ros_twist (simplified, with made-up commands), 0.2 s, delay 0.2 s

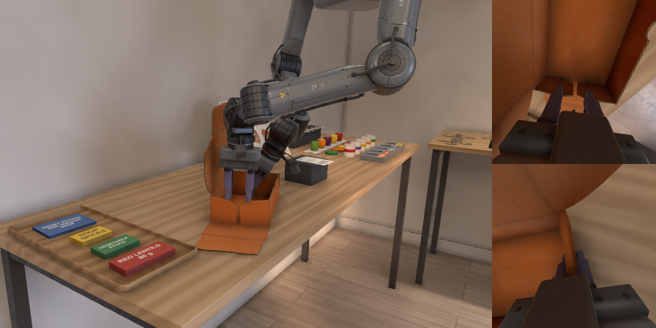R 291 -60 23, 41 -21 -89, -42 -91 2, 14. L 383 154 81, 3 0 -100, -91 42 -3, 40. Base. Camera 612 1085 402, -25 -94 -24, -97 25 2

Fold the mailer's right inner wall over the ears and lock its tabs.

right_twist: {linear: {x: -0.006, y: -0.005, z: 0.027}, angular: {x: -0.10, y: 0.03, z: -0.02}}
right_gripper: {position: 0.009}
left_twist: {linear: {x: 0.000, y: 0.000, z: 0.000}, angular: {x: 0.00, y: 0.00, z: 0.00}}
left_gripper: {position: 0.041}
cmd_vel: {linear: {x: 0.000, y: 0.000}, angular: {z: 0.00}}
